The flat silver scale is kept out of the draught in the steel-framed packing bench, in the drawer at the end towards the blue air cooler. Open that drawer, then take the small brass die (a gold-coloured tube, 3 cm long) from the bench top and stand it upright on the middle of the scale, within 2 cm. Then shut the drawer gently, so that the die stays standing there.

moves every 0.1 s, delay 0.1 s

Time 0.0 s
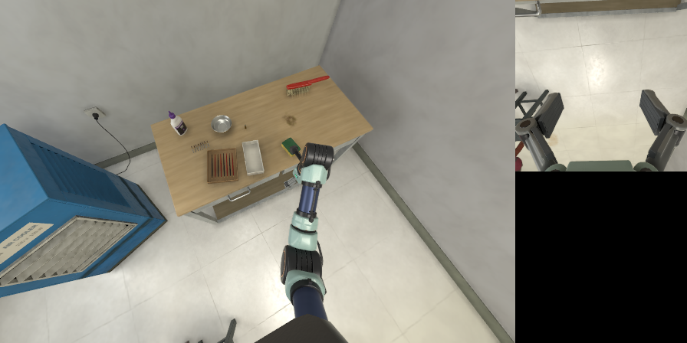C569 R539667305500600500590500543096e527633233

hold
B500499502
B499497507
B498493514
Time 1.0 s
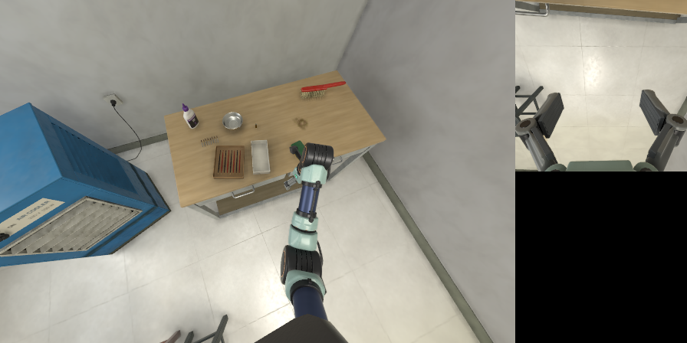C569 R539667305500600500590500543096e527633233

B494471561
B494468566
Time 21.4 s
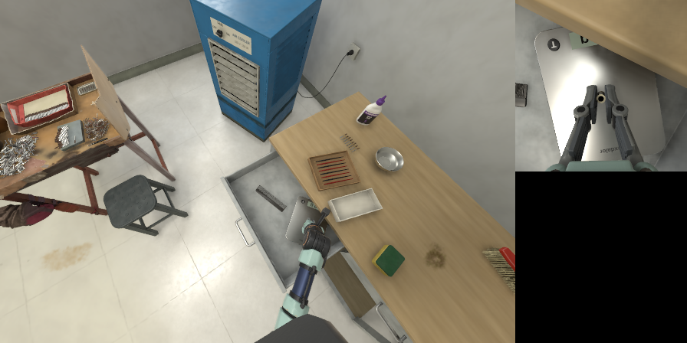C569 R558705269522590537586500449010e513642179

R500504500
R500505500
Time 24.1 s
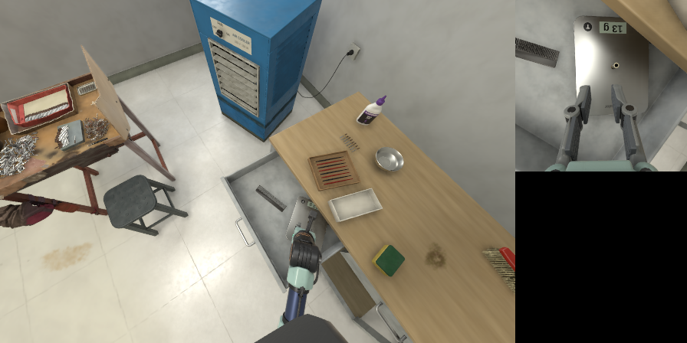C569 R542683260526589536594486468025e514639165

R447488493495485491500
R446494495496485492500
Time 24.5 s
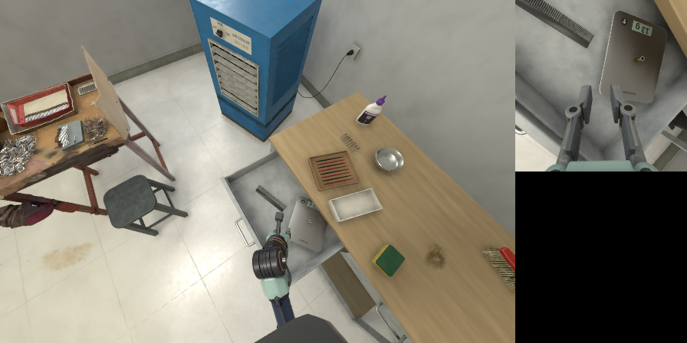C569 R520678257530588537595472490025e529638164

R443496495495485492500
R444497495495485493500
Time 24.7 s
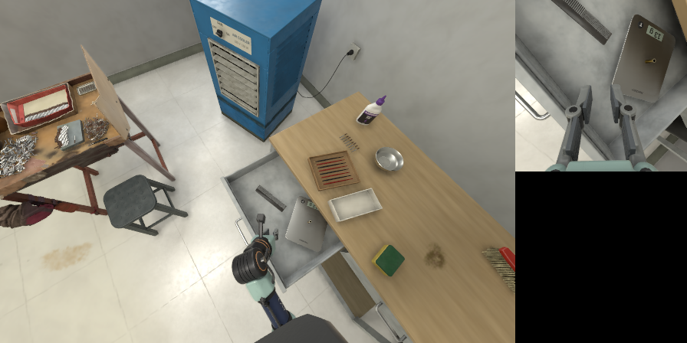C569 R508677256532587537594466500025e533639170

R444497494495486493500
R445499494495486492500
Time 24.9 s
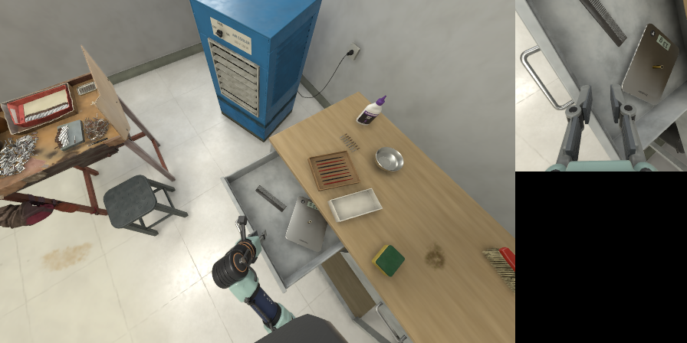C569 R497677254533586538591460511025e533641178

R446504494494485491500
R458516492494484492500
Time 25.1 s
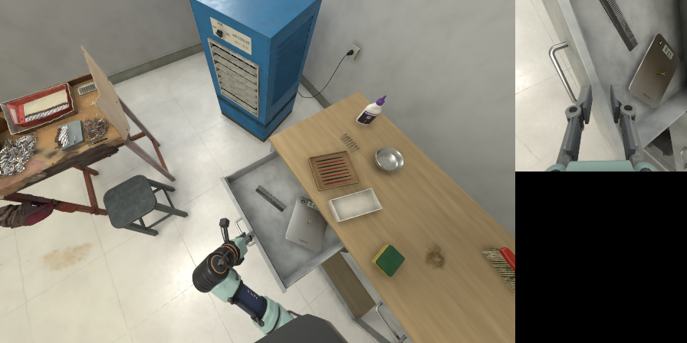C569 R485677253535585539586455522025e528642186

R471529491494485492500
R487537493495487493500
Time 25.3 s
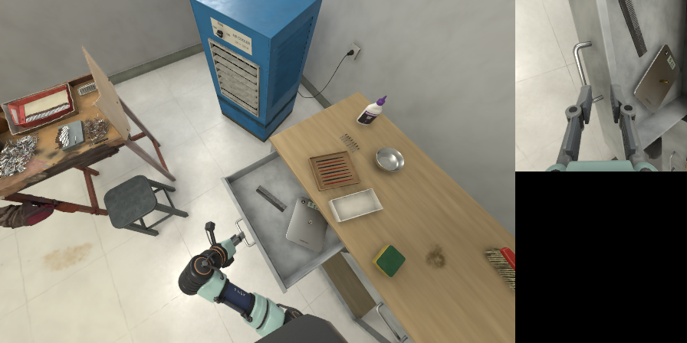C569 R477681251536584540580450533025e523643190

R498538499497490496500
R507536504498495498500
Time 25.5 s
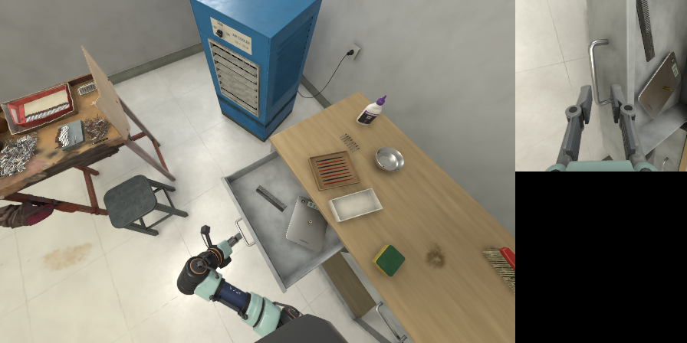C569 R475689250537584541574447541025e521643191

R510531509499498500500
R508523510
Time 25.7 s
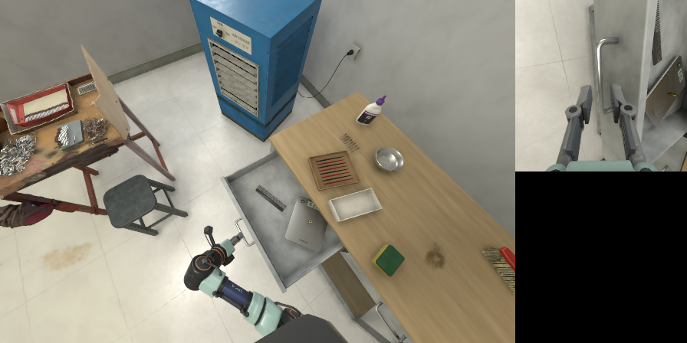C569 R477696251537583541572446544025e522643191

R508517508
R507514506
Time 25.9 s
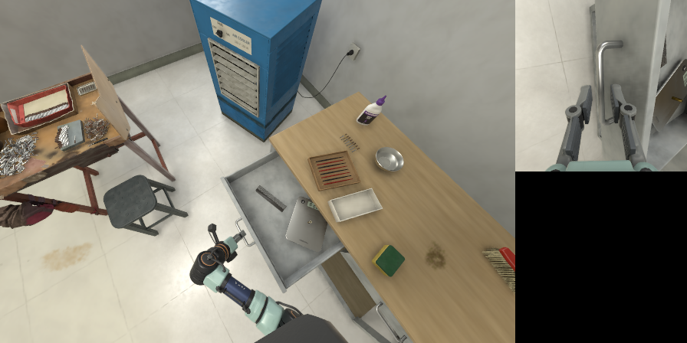C569 R479701253537584541572447544025e522643190

R505511505
R503507503
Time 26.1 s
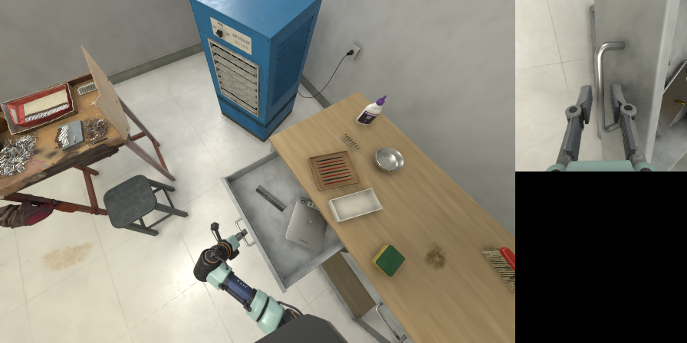C569 R480704255537584541572447544025e522643190

hold
hold
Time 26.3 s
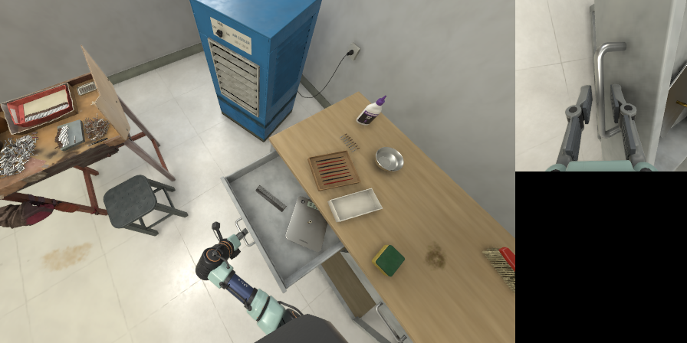C569 R480705255536584541572447544025e522643190

R499499500500500500475
hold
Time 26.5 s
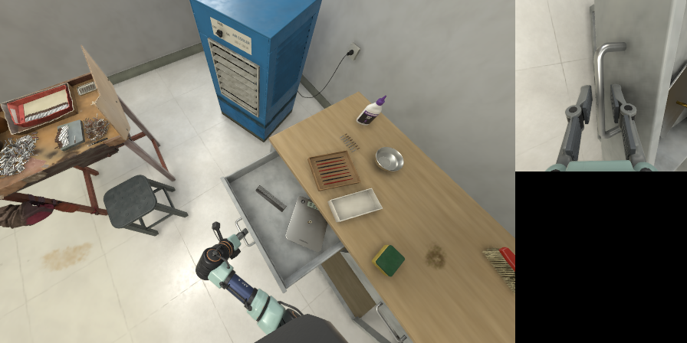C569 R480705255536584541572447544025e522643190

R500500500
hold
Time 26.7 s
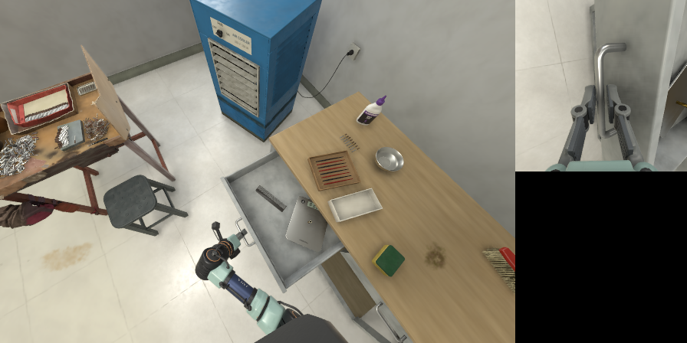C569 R480704255536584541572447544009e522643190

hold
hold
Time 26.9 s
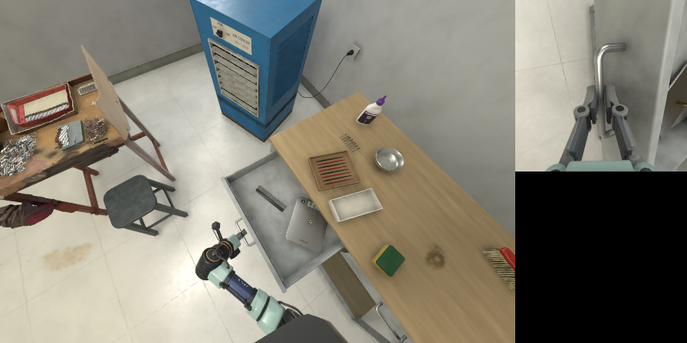C569 R480704255536584541573447544009e522643190

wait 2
R504500502
R508500504
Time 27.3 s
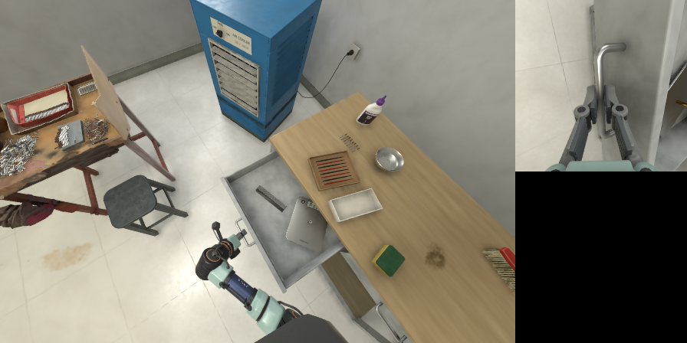C569 R480704255536584541573447544009e522643190

R512500506
R517500509
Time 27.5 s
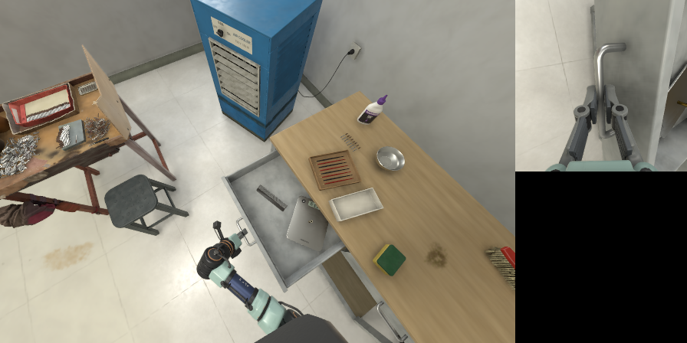C569 R481704256536584540573448544009e523643190

R524500514
R529500517
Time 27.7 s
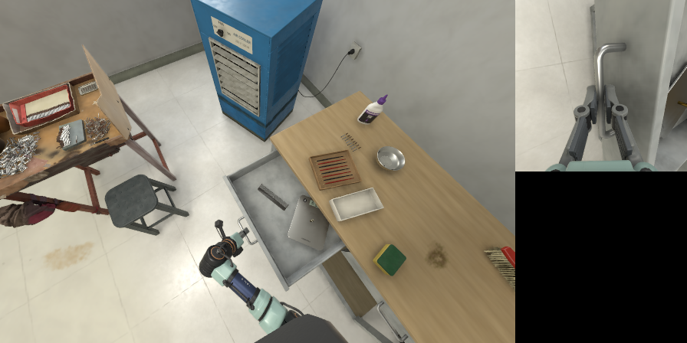C569 R483704257535584540573448544009e524643190

R535500520
R539500523
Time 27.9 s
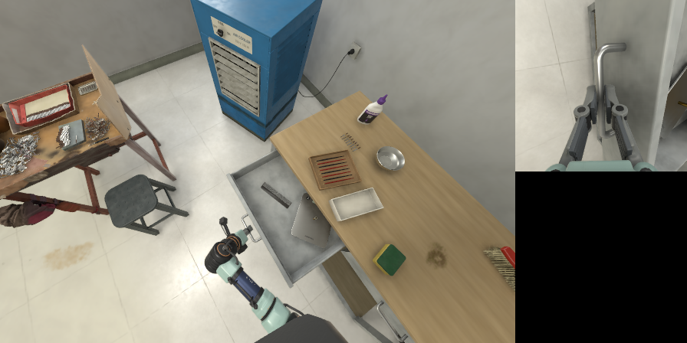C569 R488704260535585540573448544009e525643188

R544500526
R546500527
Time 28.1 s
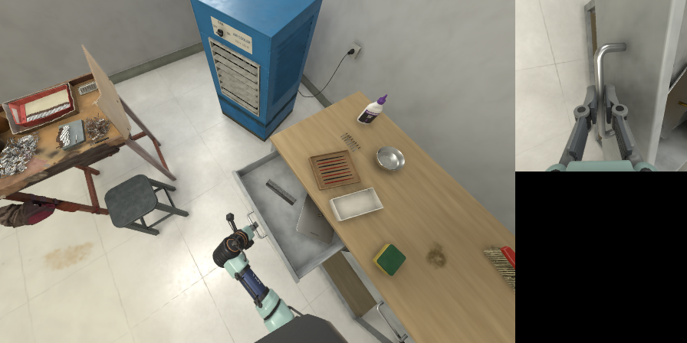C569 R495704264535585540573449544009e526642186

R546500527
R547500528
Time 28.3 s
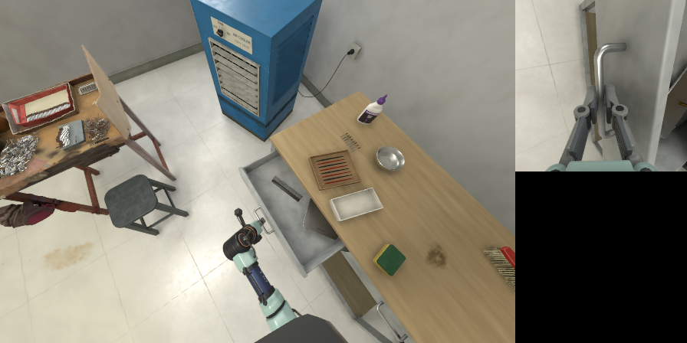C569 R503704269535585540574449545009e526642184

R547500528
R547500528
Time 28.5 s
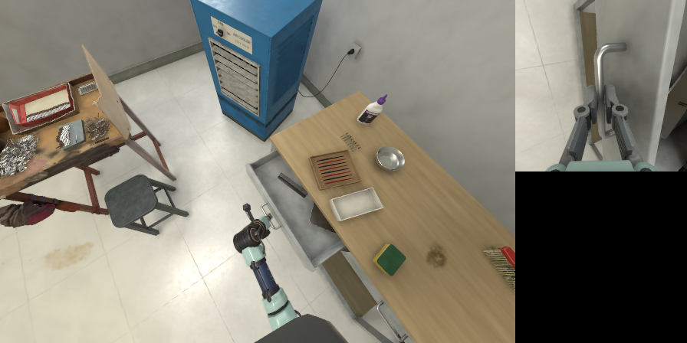C569 R511704274535585540573449545009e525642183

R546500527
R546500527
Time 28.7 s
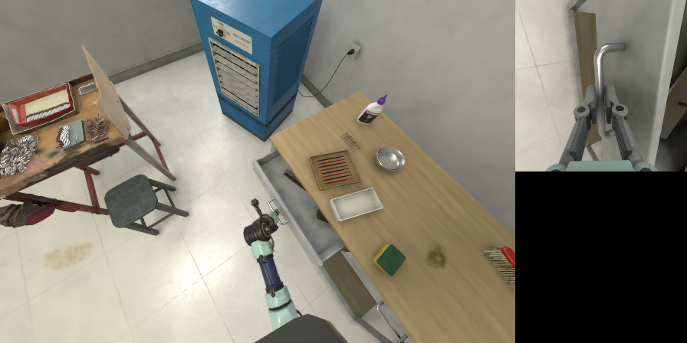C569 R519704279535585540573449544009e523642184

R546500528
R545500527
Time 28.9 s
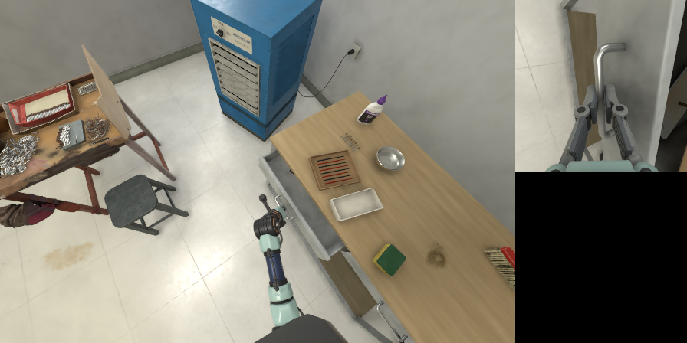C569 R527704284535585540573449544009e521643186

R541500525
R537500522
